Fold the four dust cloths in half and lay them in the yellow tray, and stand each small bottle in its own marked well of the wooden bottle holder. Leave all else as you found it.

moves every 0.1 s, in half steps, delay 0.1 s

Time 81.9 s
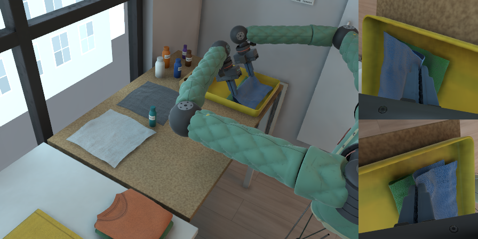C539 R603714612542587474574450454002e707656614 L576714567542587475426549545002e516668460

R491508505496500495500 L491506502496500495500
R496502501 L494504499
R497500500 L497502500499500498500
hold
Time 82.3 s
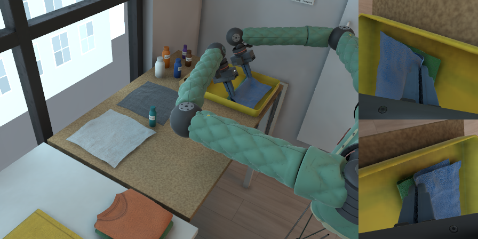C539 R602716613545585472572447456002e703657615 L574716568545585473427552544002e517669460

hold
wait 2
R502494496 L502494496
R505492496 L503492495501500502500
R508490494503500503500 L506490492504500505500
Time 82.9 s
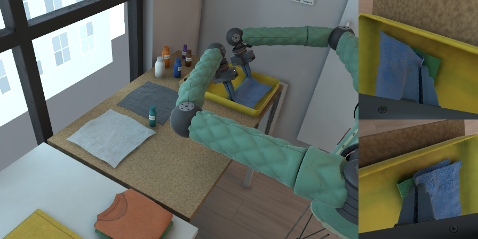C539 R602716613545585472572447456002e703657615 L574716568545585472427553544002e517670461

R511486491505500506500 L511488491505500506500
R514482489506498511500 L514482489506500508500
R517478486507498512500 L517478486507500512500
R521474485507500512500 L520476486509500514500
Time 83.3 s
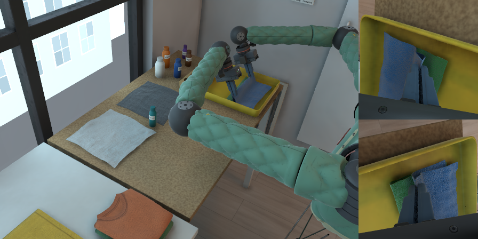C539 R604713612540589476576453454002e707656614 L577713567540588476424547546002e516667459

R521474485507500512500 L521476485509500514500
R521474488509500514500 L521474485507500512500
R520472486509500514500 L521472485509500514500
R521472485509500514500 L521472485509500514500e502466506
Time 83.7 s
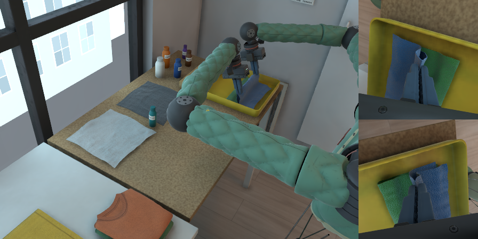C539 R609708609530593482580464452002e717655612 L581708564531593482420536549002e514662458

R520472486509500514500e534494490 L518472485509500514500
R520470486509500514500 L518470485509500514500
R520468486509500514500 L518468485509500514500
R518472487507500512500 L517474486507500512500
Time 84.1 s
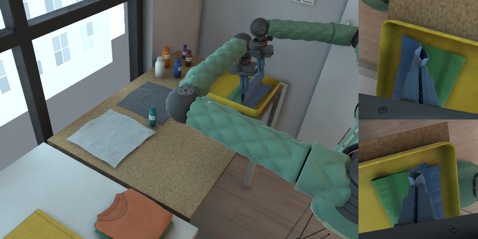C539 R613702606521597488583476450002e727653610 L586702561520597488417523551002e513652457

R515468490507500512500 L515468490509500514500
R511468491507500512500 L514468491507500512500
R509464492507500512500 L511464491506500511500
R508462494506500511500 L506462492506500511500
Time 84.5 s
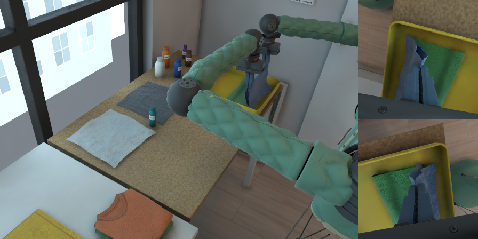C539 R616696605511599493585487449002e735653607 L589696560511599494415513552002e514645457

R506462495506500511500 L505462493506500511500
R502462496506500511500 L500462497506500511500
R497466500505500509500 L497466500505500509500
R491470505505500506500 L491472502504500507500
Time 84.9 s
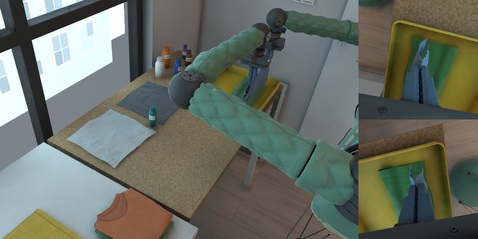C539 R617689604503600498585496448002e739652605 L589689559504600499415504552002e514638456

R485476507504500505500 L485480504502500506500
R479484509 L479484509
R475490513 L475488513
R472494516 L470492514
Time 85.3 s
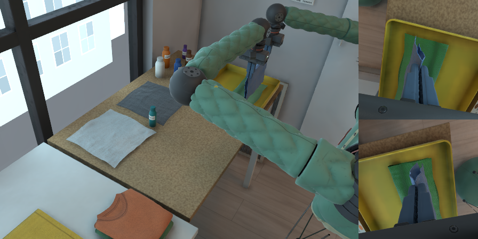C539 R613685606501600499586499448002e737652606 L586685561500600500415500552002e515635456

R470494517 L469496516
R469494516 L469496516
R469494516 L469496516
R472494516e469494510 L472494516
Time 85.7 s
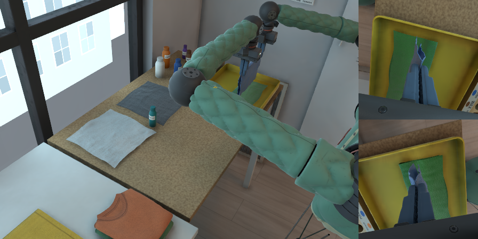C539 R606684611501600499586499448002e730651608 L579684565501600500415501552002e515635456

R473494515 L475496513
R479496509 L479496509e505500506
R485498507 L482496507
R491496505 L488494505
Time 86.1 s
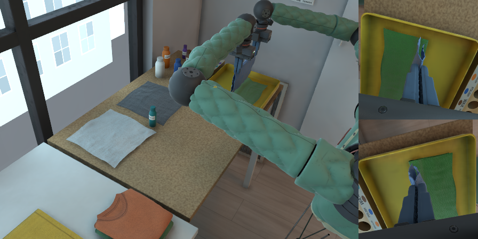C539 R601684614501600499585499448002e725650610 L573684569500600500415501552002e515635456

R494494502 L494496502
hold
hold
R500496497
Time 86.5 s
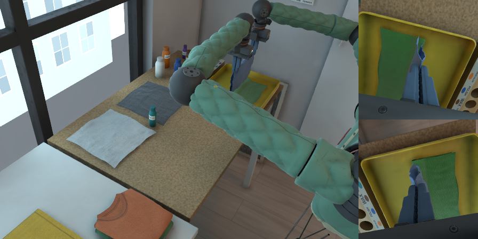C539 R599684615501600500585499448002e723650611 L572684570500600500415500552002e515635456

hold
hold
hold
hold
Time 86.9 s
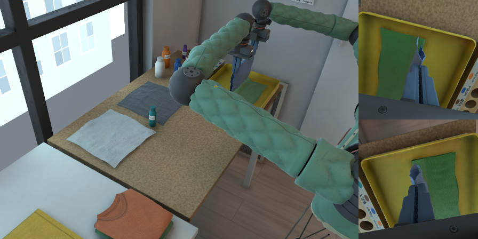C539 R599684615501600500585499448002e723650611 L572684570500600500415500552002e515635456

hold
hold
hold
hold
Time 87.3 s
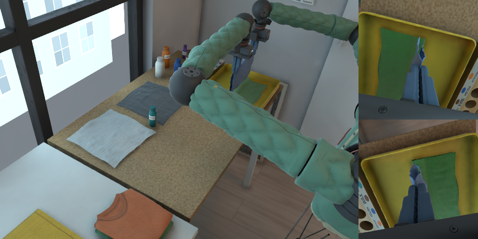C539 R599684615501600500585499448002e723650611 L572684570500600500415500552002e515635456

hold
hold
R500498497 L500498497
R500502497 L500502497
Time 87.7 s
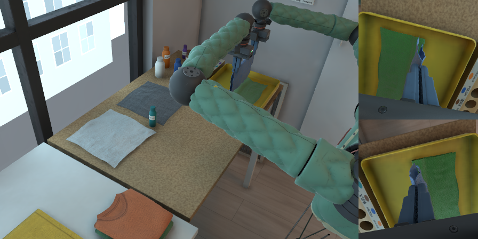C539 R599684615501600500585499448002e723650611 L572684570500600500415500552002e515635456

R499508498501500502500 L499508498
R499512498 L499512498501500502500
R503516497501500502500 L502516496
R506518495503500503500 L506518495503500503500
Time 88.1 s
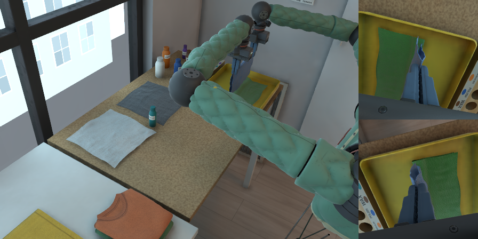C539 R599687615500600500586500448002e723650611 L572687570500600500415500552002e515636456

R511520491505500506500 L509520492504500505500
R515518487505500509500 L515520487505500509500
R518518487506500511500 L520520483506500511500
R520516486506500511500 L520516486506500511500
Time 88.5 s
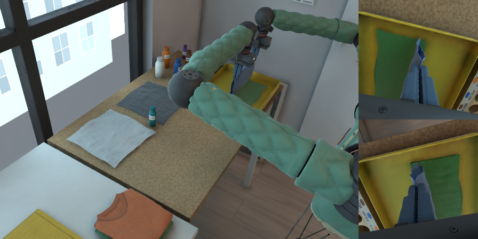C539 R602692613495600503585506448002e729652609 L574692568495600503415494552002e514637456

R521516485507500512500 L520516486506500511500
R521514485507500512500 L521516485507500512500
R523514484509500514500 L523514484509500514500
R523514484509500514500 L523512484509500514500e510494512
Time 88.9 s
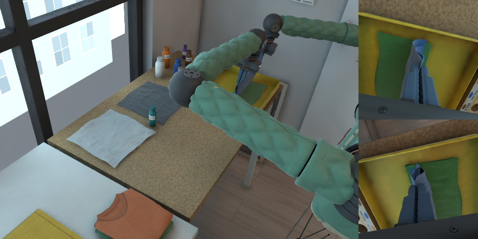C539 R606696611486599509584516449002e738653606 L579696566486599509416484551002e515636456

R521514485507500512500 L521514485507500512500e510494512
R520514486506500511500 L520516486506500511500e510496512
R520518486506500511500 L520518486506500511500
R520518486506500511500 L520520486506500511500
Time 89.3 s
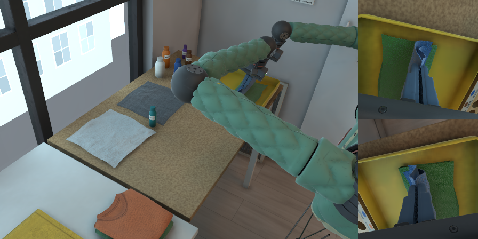C539 R611700608477596514582526450002e748654601 L583700563477596514418473550002e516633457

R520518486506500511500 L520520486506500511500
R520520486507500512500 L518520485506500511500
R518518487507500512500 L518518485506500511500
R518518487506500511500 L520518486506500511500
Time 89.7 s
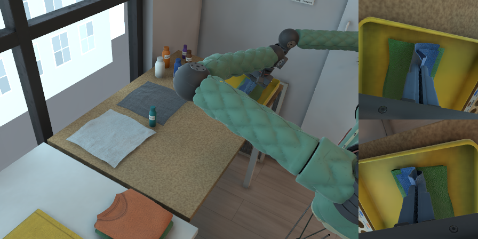C539 R615705605469593519580536452002e756655596 L587705560470594518420465549002e518633460

R518520487506500511500 L518520487506500511500
R517520486506500511500 L517522486506500511500
R518520485506500511500 L517522486508500509500
R518520487506500511500 L518520487508500509500
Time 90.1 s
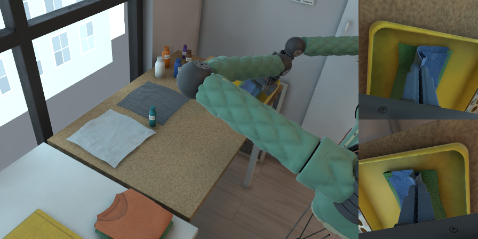C539 R619710603462590523577544453002e764654591 L591710558463590523423456547002e520633462

R517518489506500508500e524506482 L517518489506500511500e511508517
R515516490506500508500 L514516489505500509500e515500518
R511514491504500507500 L512514490504500507500
R509510492502500506500 L509510492502500506500
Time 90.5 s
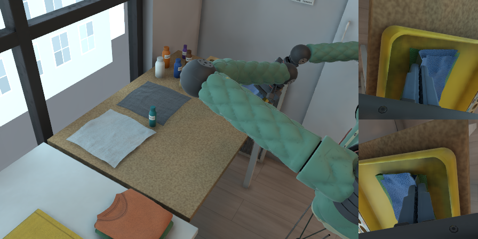C539 R622715601457586527574551455002e771655587 L595715556457586527426449545002e523633465

R506506495503500503500 L506506495503500503500
R505502496 L503504495
L502500496
hold
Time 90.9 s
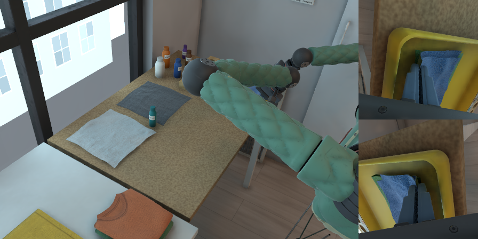C539 R623717600455585527573553456002e773654585 L596717555455585528428447544002e524633467

hold
hold
R500496497501500502513 L500496497501500502513
hold
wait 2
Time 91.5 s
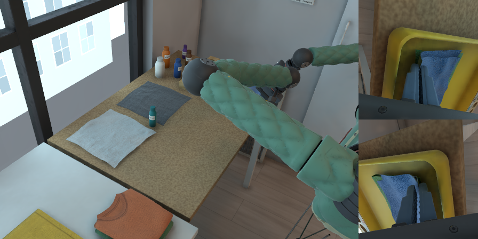C539 R623717600454585528572553456015e773654584 L596717555455585528428447544010e524633467

hold
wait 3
L503496497
R503492497 L503492497
R506484495 L505486496
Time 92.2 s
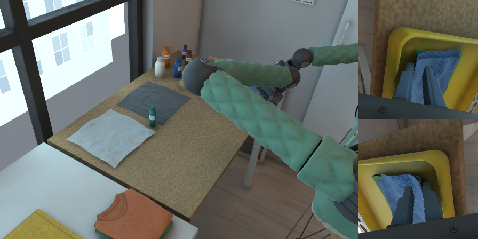C539 R623717600454585528572553456015e773654584 L596717555455585528428447544015e524633467

R508478494 L506478492
R508472491499500498500 L509472490499500498500
R508468491496500495500 L509468492496500495500
R508466494496500493500 L508466494495500491500
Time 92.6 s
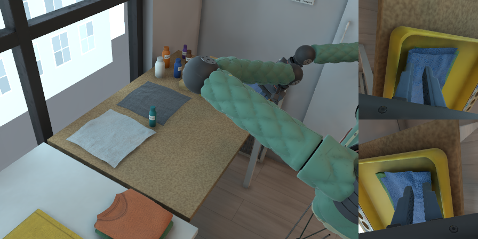C539 R625712599455585527573553456015e775654583 L598712554456585528427448544015e524631467

R508466494494500487500 L506466495493500488500
R505464493493500485500e475506520 L506466495491500486500
R503462495491500486500e475508520 L503466495491500486500
R505464496490500485500 L505464496491500486500
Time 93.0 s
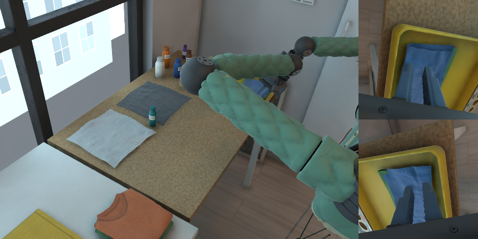C539 R626705598463590523577543454015e773654585 L599705553463590523423457547015e522630464

R505462496490500485500 L505462496490500485500
R503466495491500486500 L503466495491498486500
R502470496493500488500 L503470495493498488500
R502476496494500489500 L505476496495500491500
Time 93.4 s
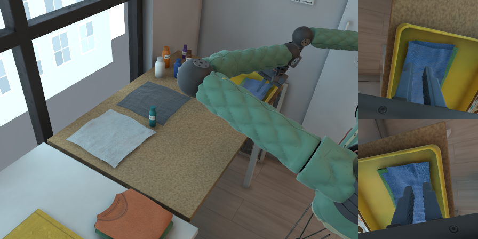C539 R627698598473595516581531451015e768655589 L600698553473595516419469549015e520631462

R502482496496500493500 L503482497498500494500
R503488497 L502490496497500497500
L500494497
hold
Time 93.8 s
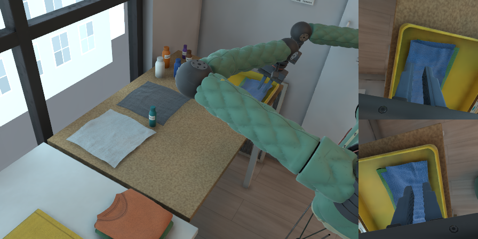C539 R627695598477596514582526450015e765654591 L600695553477596513418474550015e519631461

hold
hold
R495496497500500500526 L495498497500500500527
R486496496 L489498496e497502497
R475498495500500497500 L475498495500500497500e490504488
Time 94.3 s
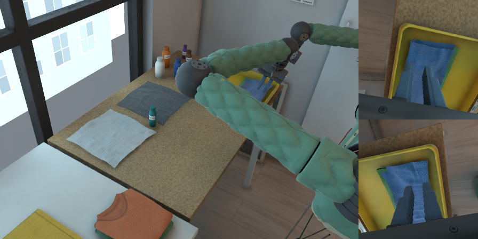C539 R627695598477596514582526450015e764654591 L599695553477596513418474550015e519631461

R464498494 L464498494
R448498491497500497500 L448498491497500497500
R437498490497500497500 L440500490497500497500
R427498490499500496500 L427498490499500496500
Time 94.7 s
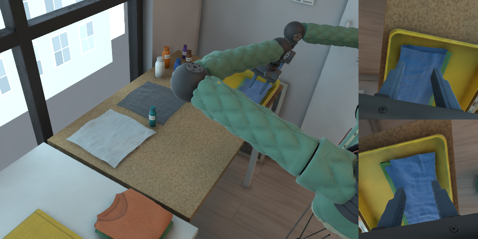C539 R619696597479597513583524450041e755654597 L592695552479597512417476551042e515632455

R421498490499500496500 L421498490499500496500
R420498488497500497500 L420500488497500497500
R419498487497500497500 L420500488497500497500e474512459
R421498490497500497500 L421498490497500497500e475508458
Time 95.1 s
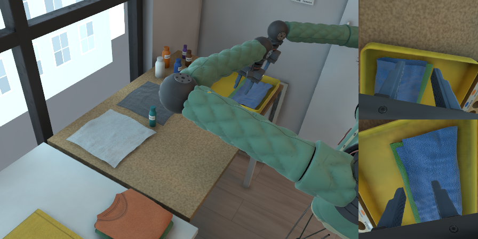C539 R602696595482598511584521449041e736654607 L575696550482598511417479551042e507635445

R421500490499500496500e405496527 L423498489497500497500
R420500488499500496500 L423498489497498497500
R420496488497500497500 L421498490499498496500
R423498489497500497500 L421498490499500496500
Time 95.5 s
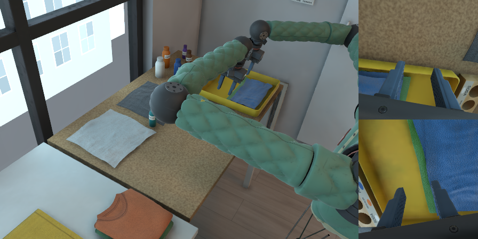C539 R584697593486599509584517449041e714653613 L557696548485598509416483551042e502636434

R421498490497500497500 L421498490497500497500
R421498490 L421500490497500497500
R421498490500500497500 L421500490499500496500e489512478
R420498488499500496500 L421498490499500496500
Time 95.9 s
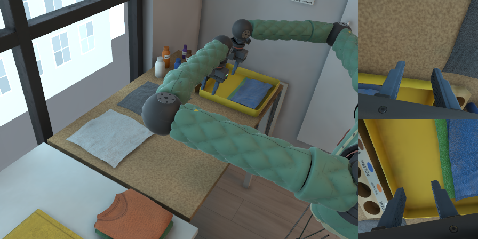C539 R566697592488599507585514449041e695653616 L539697547488599507415486551042e497639426

R420498488497500497500 L423496489497500497500
R420498488497500497500e405500495 L420500488497500497500e496514495
R421498490497500497500e404500491 L421498490497500497500
R419496490499500496500e405502488 L420498488
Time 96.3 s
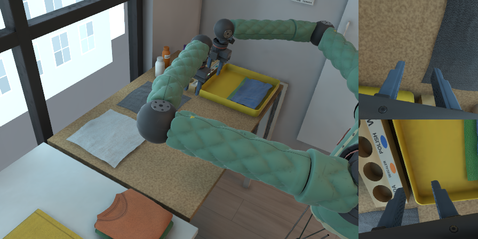C539 R548698590492600505585510448041e676652615 L522697545492600505415490551042e495640419

R421498490499500496500e403502484 L423498489500500497500
R420498488e407504481 L421498490499500496500
R423498489499500498500e410508479 L421498490497498497500
R420498488497500497500e406504474 L421496490497498497500
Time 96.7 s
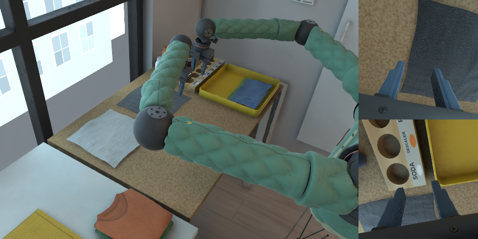C539 R530698588495600504585506448041e657651612 L504698543495600504415494552042e493642415

R420500488497500497500e402504470 L423502489497500497500
R420498488497500497500 L420500488499500496500
R421498490499500496500 L421500490499500496500
R430506491499500496500 L430504491497500497500
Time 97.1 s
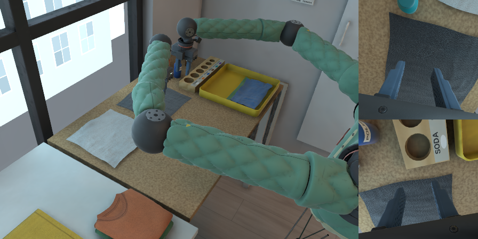C539 R512698586498600501586502448041e638651607 L486698541498600502414497551042e493643413

R440516490 L441514492497500497500
R459534495500500500500 L461534494
R478552495e463528484 L478554495e503538516
R492562496 L492562496e503540516
